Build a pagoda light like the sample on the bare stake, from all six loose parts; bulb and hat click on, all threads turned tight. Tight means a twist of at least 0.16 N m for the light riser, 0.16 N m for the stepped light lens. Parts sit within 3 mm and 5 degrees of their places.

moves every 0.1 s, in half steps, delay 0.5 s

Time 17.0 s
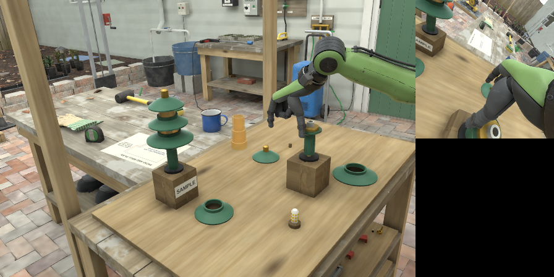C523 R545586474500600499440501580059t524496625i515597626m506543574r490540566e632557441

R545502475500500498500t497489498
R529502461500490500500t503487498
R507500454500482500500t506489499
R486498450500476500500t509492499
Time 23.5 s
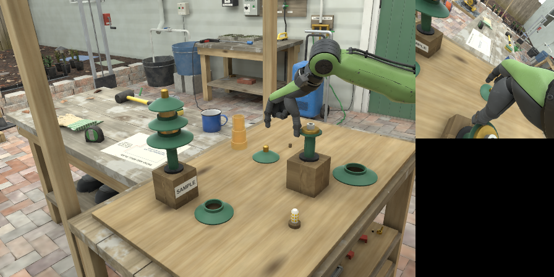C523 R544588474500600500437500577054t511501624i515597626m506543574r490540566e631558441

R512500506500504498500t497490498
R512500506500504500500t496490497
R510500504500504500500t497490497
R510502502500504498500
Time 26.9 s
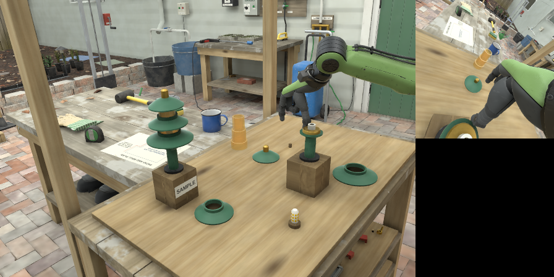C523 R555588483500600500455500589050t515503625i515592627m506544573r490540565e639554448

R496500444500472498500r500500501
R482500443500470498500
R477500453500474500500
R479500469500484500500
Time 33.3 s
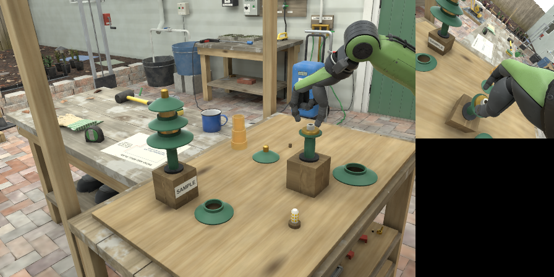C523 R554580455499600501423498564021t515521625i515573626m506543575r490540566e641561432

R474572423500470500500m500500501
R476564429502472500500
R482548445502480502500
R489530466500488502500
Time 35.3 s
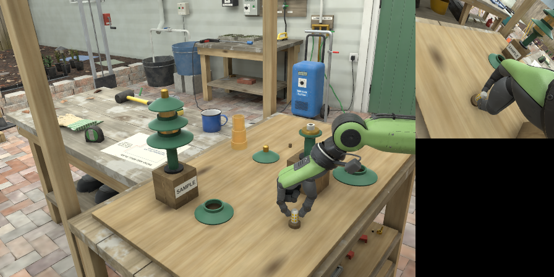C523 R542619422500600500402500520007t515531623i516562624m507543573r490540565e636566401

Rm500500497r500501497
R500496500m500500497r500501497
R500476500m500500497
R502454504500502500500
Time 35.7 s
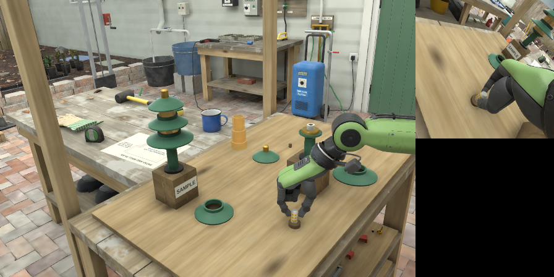C523 R542619422500600500402500520003t516533623i516560624m507543569r490540561e636566401

R507434520496510500500t500511497m500501498r500501499
R515422538496520500500
R520416553496526500500
R524416561496528500500
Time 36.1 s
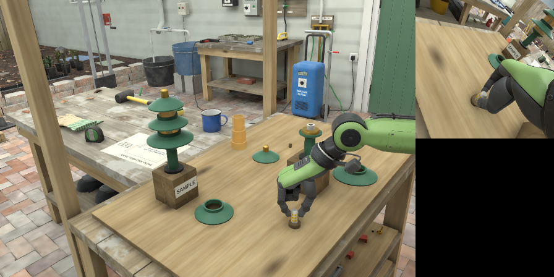C523 R541617422500600500402500520003t516533623i517559624m507543565r490542557e636566401

R524418563498530500500
R524418563500530498500
R526418563500532498500
R526420563502534500500
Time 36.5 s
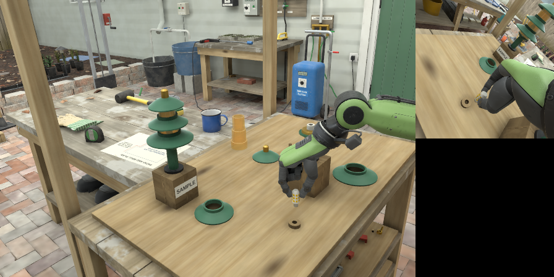C523 R544603428499600498404500530003t515534623i516560624m507544563r490543556e638566407

R528428563502534502500
R530440563504536500500t502510497i501489497m500501499
R530462561504534498500
R528480559504532496500
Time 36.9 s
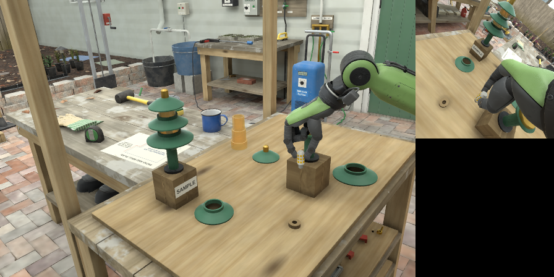C523 R549585441499600497414501550003t515534623i516560624m507544563r490543556e638564421

R523496547502526496500t502512497i502488496
R517506533502516496500
R509506516502508498500
hold
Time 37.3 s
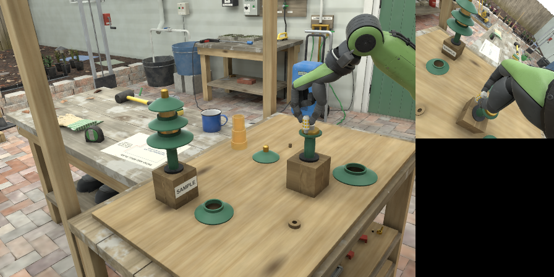C523 R557570456498600499432499573004t515534623i516560625m507545562r490543556e638560436

hold
hold
R500502500
R500506498502496502500
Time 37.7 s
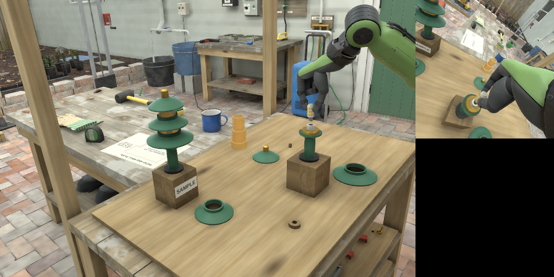C523 R560570463500600500443500582003t516534624i516560625m507545562r490543556e640557443

R500508498502494504500
R500508498502496506500
R500508498502496504500
R500510498
R500510500500498500500
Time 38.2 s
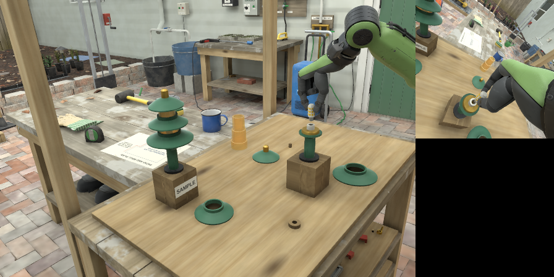C523 R560571464500600500442500582003t516534624i516560625m507545562r490543556e641557443

R500510500
R500510500500498500500
R500510498
R500508498500498502500
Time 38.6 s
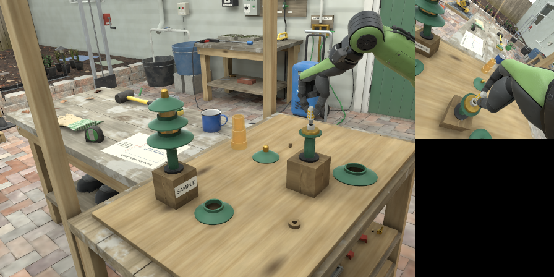C523 R561573463497600502439497580003t516534624i516560625m507545562r490543556e645557442

R500508500
R500508500500498500500
hold
R500500502500500500500
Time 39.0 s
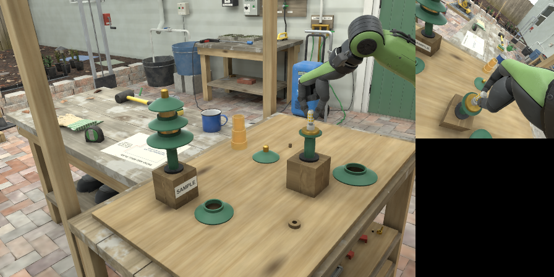C523 R560575463497600502438497579003t516534624i516560625m507545562r490543556e646557442

R500500502
hold
hold
hold
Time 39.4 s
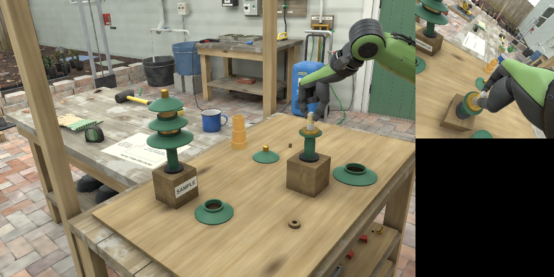C523 R560576463496600502438496578003t516534624i516559625m507545562r490543556e647557441

hold
Rt501515495i502484494m500500501
R500506500t503525490i504475489
R500510500t504530486i506471485
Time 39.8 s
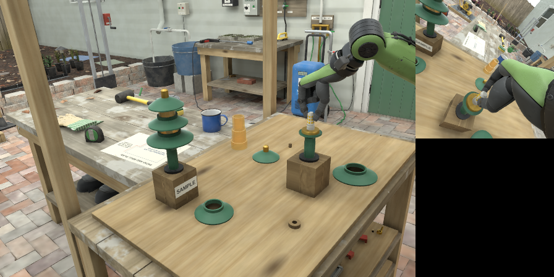C523 R560576463496600502438496578003t516534624i516559625m507545562r490543556e647557441

R500514502500498498500t504530486i506470485
R500518502
R502520502
R502524504498500498500
R502528504498498498500
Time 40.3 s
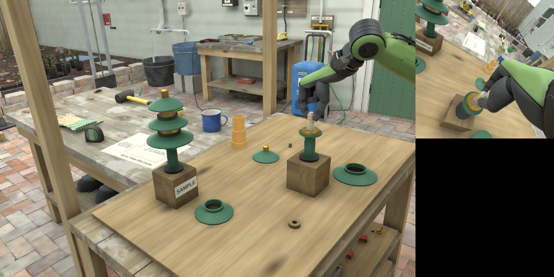C523 R560576463495600502438496578003t515534624i516559625m507545563r490543556e647557441

R498502502500500500500
R498502502500500498500
hold
hold
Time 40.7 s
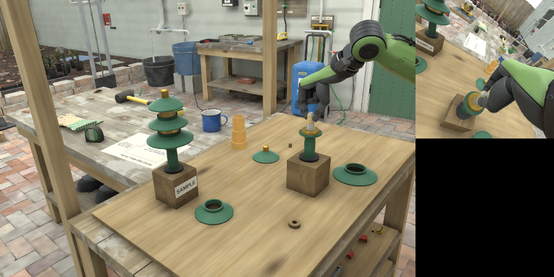C523 R560577463495600502437495577002t515535623i516559625m507545563r490543556e647557441

hold
hold
R498502502
hold
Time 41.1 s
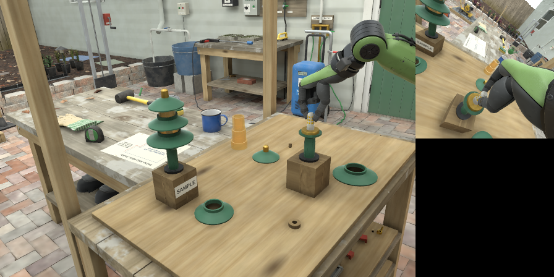C523 R560576463495600503436495577002t515535623i516559625m507545563r490543556e647558441

R498502500
hold
R500500500
hold
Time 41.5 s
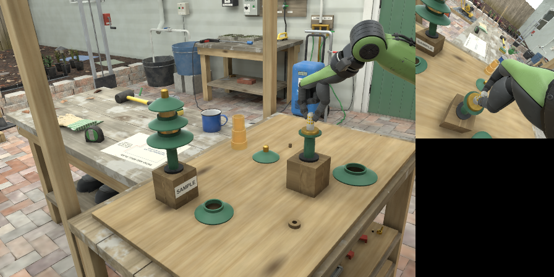C523 R560576463495600503436495577002t515535623i516559625m507545563r490543556e647557441

hold
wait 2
Rt502516494i503484494
Rt499500500i500499500
Rt500498500i500501500
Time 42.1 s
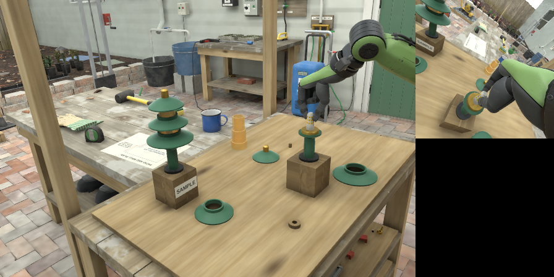C523 R560576463495600503436495577002t515535623i516559625m507545563r490543556e647557441

Rt500498500i499503500
Rt501498500
hold
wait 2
R500478502498506498500t500491500i500508500m500500502r500499503
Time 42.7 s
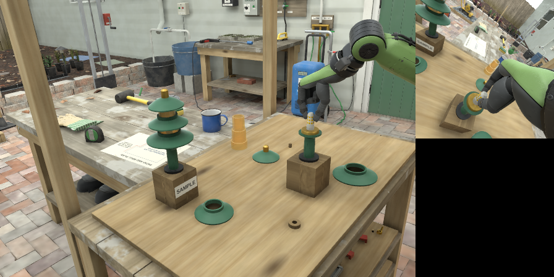C523 R560576463495600503436495577006t515532623i515562625m507545563r490543556e647557441

R500456506498514498500t500482500i500517500m500497505r500498506
R491444518500518498500t500481500i500519500m500499504r500497507
R483440533500520498500m499499508r500499506
R472442559502524498500t500494501r500500504
R463448581502526496500m500500506
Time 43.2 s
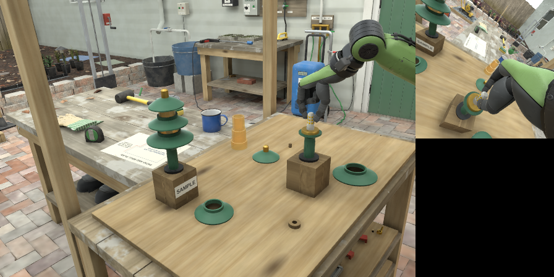C523 R560575463496600502438496578010t515530624i515564625m507545563r490542557e646557442

R459452591502526496500
R459454593500526498500m500500501r500500501
R461454595500524498500
R465452595500522500500
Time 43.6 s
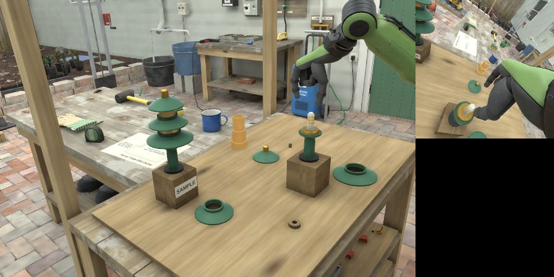C523 R557562471497600503450496587037t515511624i515582625m506543572r490540564e634554448

R469454593498520500500
R473458587498518502500
R480468569498512502500
R488478548498508502500
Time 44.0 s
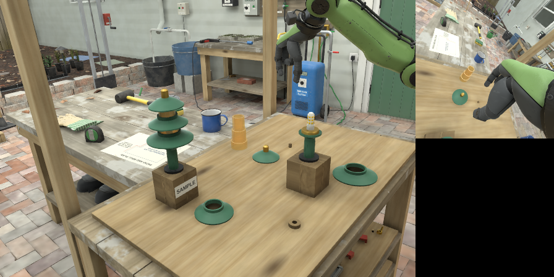C523 R547551493501600503470498595037t515511625i515583625m506544574r490540566e618544458

R495488524
hold
hold
hold
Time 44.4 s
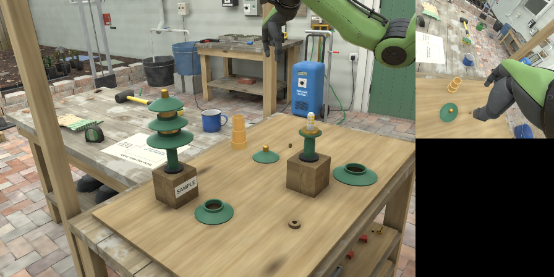C523 R542543510501600500481500598037t515511625i515583625m506544574r490540566e607533464

hold
R500506500
R500514500e500516500
R500526498e498528500
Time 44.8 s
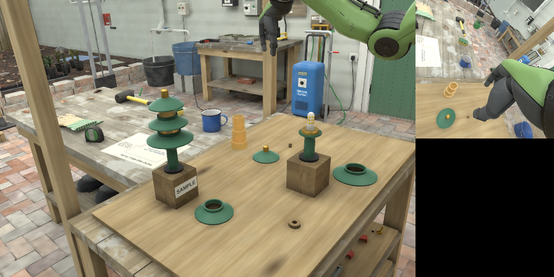C523 R541542512500600500482500598037t515511625i515583625m506544574r490540566e606531465

R500536498500500500500e500538500
R500544500e502542500
R500552500e504546498
R500548500e502544498
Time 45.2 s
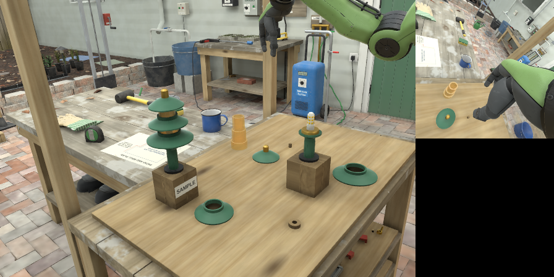C523 R541544512500600500482500598037t515511625i515583625m506544574r490540566e606532465

R500540500e500540500
R500538500e500540500
R500540500e500540500
R500538500e500540500
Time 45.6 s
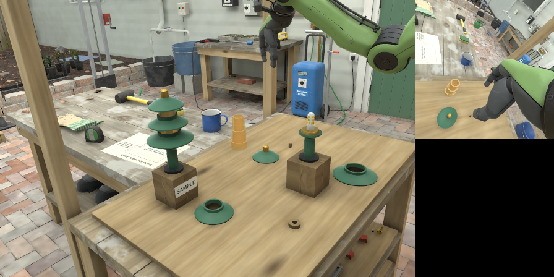C523 R541553512500600500482500598037t515511625i515583625m506544574r490540566e607541465

R500540498e500540500
R500538498e500540500
R500540500e500540500
R498538500e498540500
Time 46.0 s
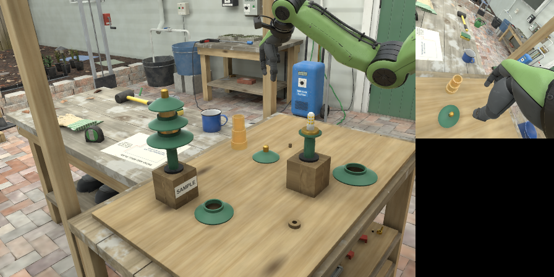C523 R541563512500600500482500598037t515511625i515583625m506544574r490540566e607550465

R500538500e498540500
R500540500e500542500
R500542500e500542500
R500544500e500542500
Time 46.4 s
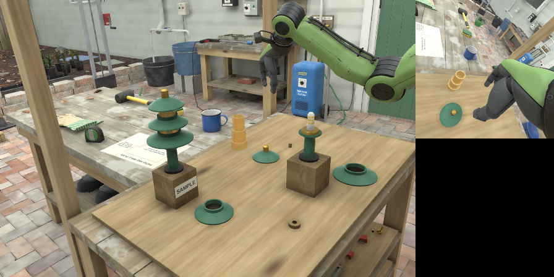C523 R542571512500600500482500598037t515511625i515583625m506544574r490540566e607559465

R500542498e500542500
R500540498e500542500
R500540500e500542500
R500536500e498540500
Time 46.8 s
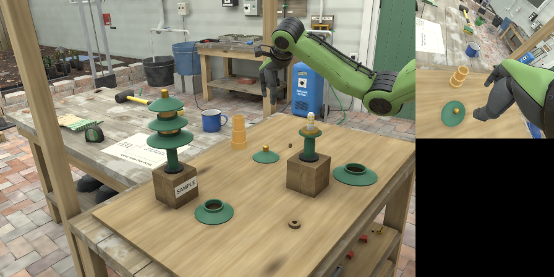C523 R541581512500600500482500598037t515511625i515583625m506544574r490540566e607568465

R500530500e496536502
R500520500e496526502
hold
hold
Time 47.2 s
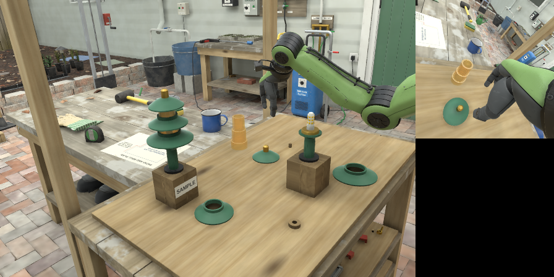C523 R541589512500600500482500598037t515511625i515583625m506544574r490540566e607577465

hold
hold
hold
R486494514500496500500
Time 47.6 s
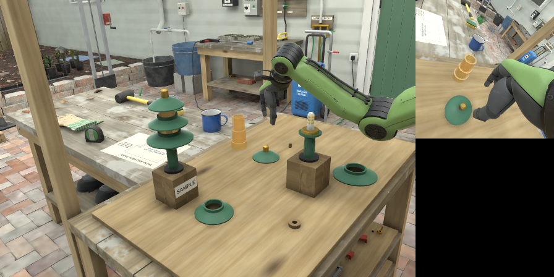C523 R541593512500600500482500598037t515511625i515583625m506544574r490540566e606583465

R467484533500488500500
R448480552500482500500
R436484564500478500500
R432496566500476500500
R436506564500476500500
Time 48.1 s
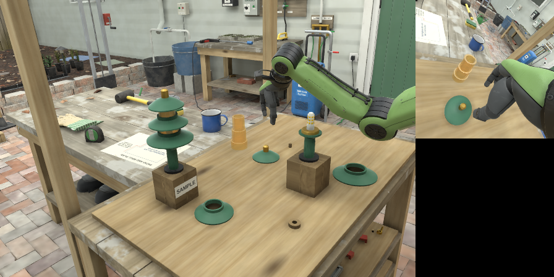C523 R541593512500600500482500598037t515511625i515583625m506544574r490540566e605582465

R448512550502480502500
R465514535502484502500
R481510517
R494502506502498502500
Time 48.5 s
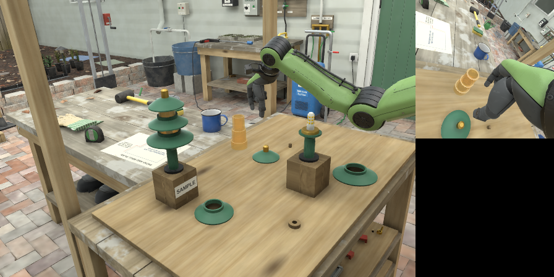C523 R530590524501600499468501595037t515511625i515583625m506544574r490540566e594570466

hold
hold
R498520500t500502499i500497500
R498540500i500496500
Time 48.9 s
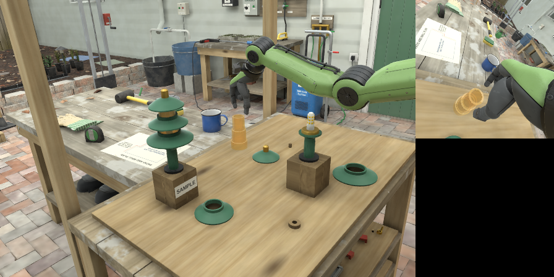C523 R520593534501600499455501589037t515511625i515583625m506544574r490540566e587558467

R498544500t500507500i500491500m500500498r500500498
R498534500t500502500i500498500m500500501r500499500
R498520500i500501500m500500501r500500501
Rr500500501
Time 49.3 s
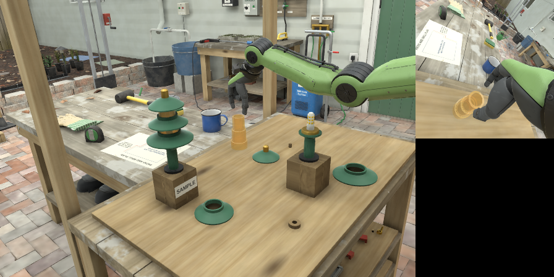C523 R520594534500600500455500589037t515511625i515582625m506544574r490540566e587559466

Rt500499500
Rt500504500i500496500
Rt500505500
Ri500495500
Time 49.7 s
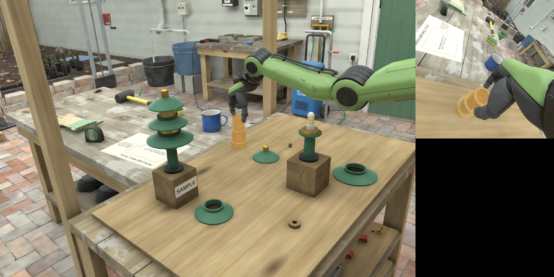C523 R520601534500600500455500589030t515515624i515577625m506543574r490540565e588561466

Rt500504500i500496500
Rt500504500i500496500
Rt500499500i500496500
Rt500502500i500497500
Rt500508499i501492499m500500497r500500498
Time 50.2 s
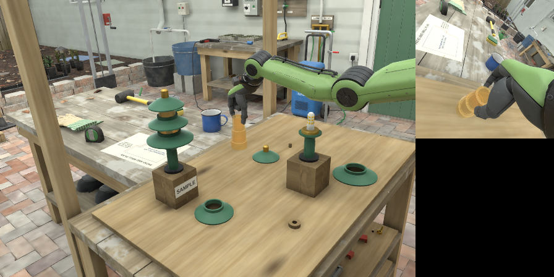C523 R519601534500600500455500589027t515518624i515576625m506544575r490540566e587561466

Rt501515497i501488497r500500497
Rt501515497i501488497m500500497
Rt501516497i501486497m500500497r500500497
Rt501515497m500500497r500500497
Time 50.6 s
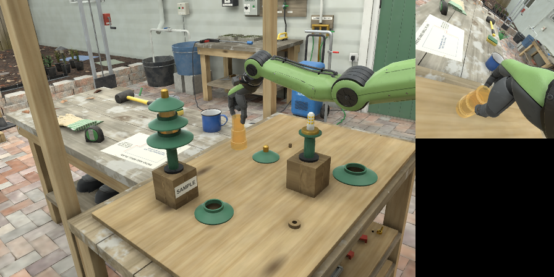C523 R519601534500600500455500589025t515518624i515573625m506544575r490540566e587561466

Rm500500497
Rm500500497r500500497
hold
R500496500m500500497r500501497
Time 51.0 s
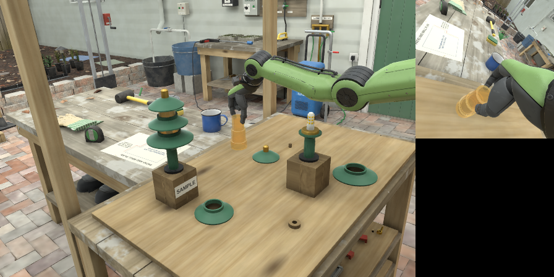C523 R519602534500600500455500589022t515521624i515572625m506544570r490540562e587561466

R500480498
R502460500m500500497r500501498
R512440506500502500500
R526426515500506500500
R537420523500510500500t500514497m500501499r500501499
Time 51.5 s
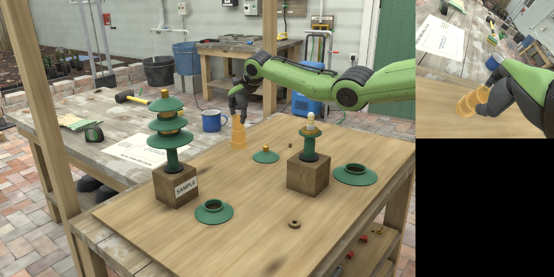C523 R519601534500600500455500589022t515521624i515572625m506544567r490540559e587561466

R545424525498510498500
R547428526500510498500
R543436523500510500500
R533450517500508500500
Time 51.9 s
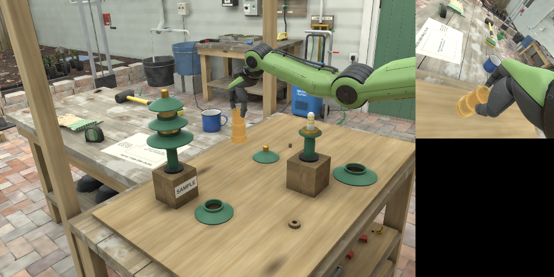C523 R521592535500600500457500590022t515521624i515572625m506544564r490541557e588558468

R524466511500504500500
R512484504
hold
hold
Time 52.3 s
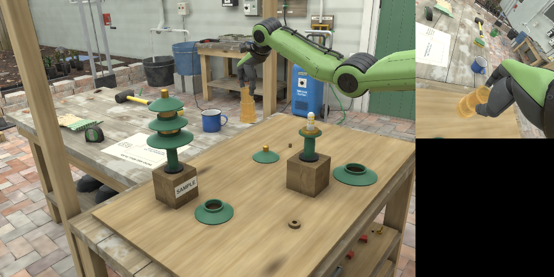C523 R531576541500600500463500593022t515521624i515572625m506545563r490542556e591552472

hold
B495500503
B485500507
B474500512
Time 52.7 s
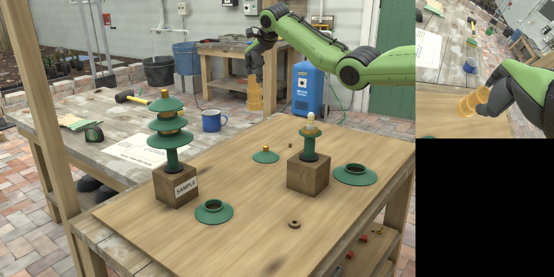C523 R535570543500600500466500594022t515521624i515572625m506545563r490542556e592550473

B464500514
B455500518
B447499523
B441499528
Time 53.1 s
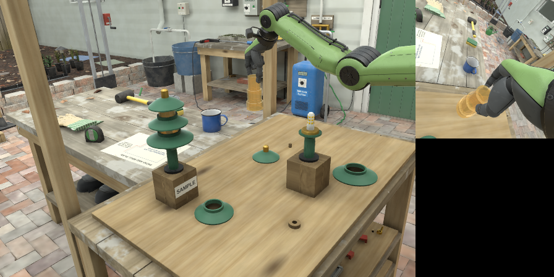C523 R534570542500600500465500594022t515521624i515572625m506545563r490542556e593551472

B437499530
R502496498 B435498532
B433498534
R498500498 B434498531
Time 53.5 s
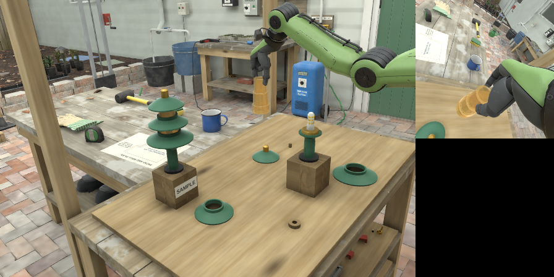C523 R541570531500600500460500592022t515521624i515572625m506545563r490542556e605551464

B437498529
B441498529
B447499525
R498500500 B455499521
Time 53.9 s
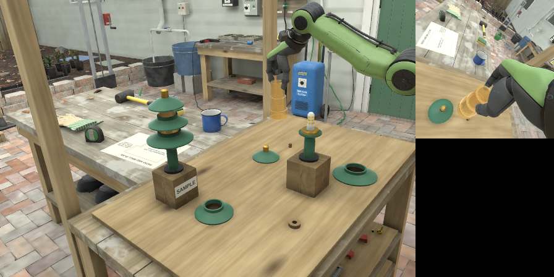C523 R554570511500600500450500587022t515521624i515572625m506545563r490542556e623551453

B463499518
R498502502 B472499514
B483500508
B493500503
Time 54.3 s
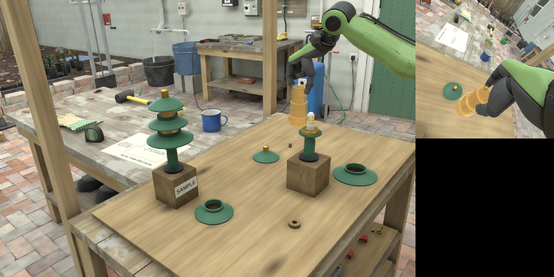C523 R567570497500600500443500582022t515521624i515572625m506545563r490542556e640551445

hold
hold
R500498498
hold
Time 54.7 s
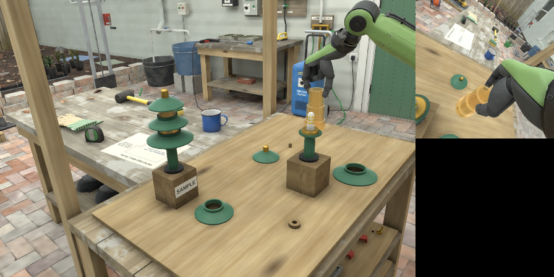C523 R574569491500600500440500580022t515521624i515572625m506545563r490542556e649551441

hold
hold
hold
hold
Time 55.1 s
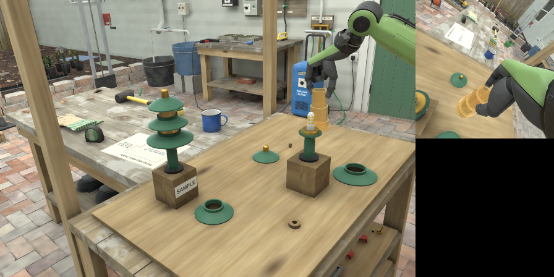C523 R573570491500600500440500580022t515521624i515572625m506545563r490542556e649551441

hold
R496482490500496500500
R491462480500490500500
R487440470500486500500
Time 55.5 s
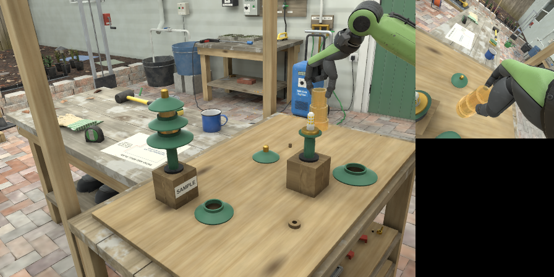C523 R573570490500600500440500580022t515521624i515572625m506545563r490542556e649551441

R483428461500482502500
R481420455500478502500
R482420451500478502500
R480428449500478504500
